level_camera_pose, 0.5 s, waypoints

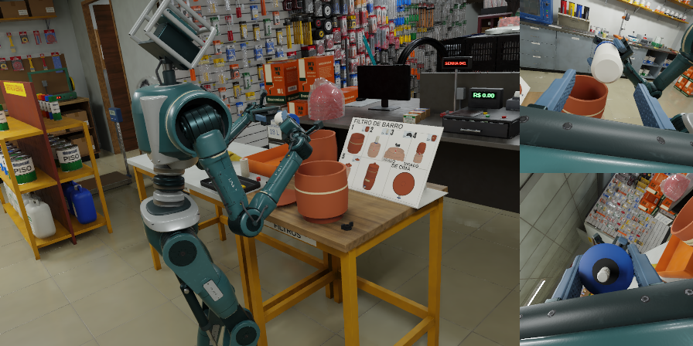R 80 298 1499, -6 -28 96, 61 75 26, 57. L 25 305 1615, 39 0 -92, -92 0 -39, 80. Base. Camera 643, -3 31 95, 99 11 0
R520575625494472596561575526057 L506576654539500408408500461080 B500500500

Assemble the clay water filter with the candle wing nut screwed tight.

R520574625494472596561575526047 L514576634539499408408499461080
